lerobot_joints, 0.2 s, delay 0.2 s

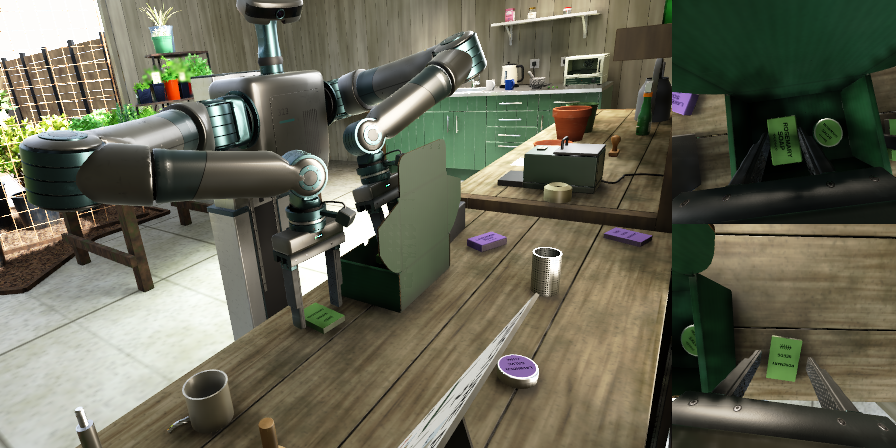R joints 94 69 -105 130 -96 80 69, 443 -350 23, 0 0 -100, -13 -99 0, 82. L joints 104 -3 -109 111 -98 73 -64, 480 -118 48, 26 1 -97, 1 -100 0, 51. Torso joints 684. Base. Camera 941 -881 449, -60 73 -34, 79 61 -9
{"right_j1.pos": 94.1, "right_j2.pos": 68.5, "right_j3.pos": -105.2, "right_j4.pos": 130.4, "right_j5.pos": -96.2, "right_j6.pos": 80.3, "right_j7.pos": 69.5, "right_grip.pos": 64, "left_j1.pos": 104.0, "left_j2.pos": -3.1, "left_j3.pos": -109.4, "left_j4.pos": 111.1, "left_j5.pos": -98.5, "left_j6.pos": 72.7, "left_j7.pos": -63.7, "left_grip.pos": 40, "t1.pos": 683.8, "forward.pos": 0.0, "left.pos": 0.0, "turn_left.pos": 0.0}

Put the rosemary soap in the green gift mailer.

{"right_j1.pos": 94.3, "right_j2.pos": 68.4, "right_j3.pos": -106.8, "right_j4.pos": 130.3, "right_j5.pos": -97.3, "right_j6.pos": 79.1, "right_j7.pos": 69.6, "right_grip.pos": 64, "left_j1.pos": 101.7, "left_j2.pos": -3.8, "left_j3.pos": -111.4, "left_j4.pos": 110.6, "left_j5.pos": -101.4, "left_j6.pos": 71.7, "left_j7.pos": -62.5, "left_grip.pos": 32, "t1.pos": 684.0, "forward.pos": -0.1, "left.pos": 0.0, "turn_left.pos": 0.0}
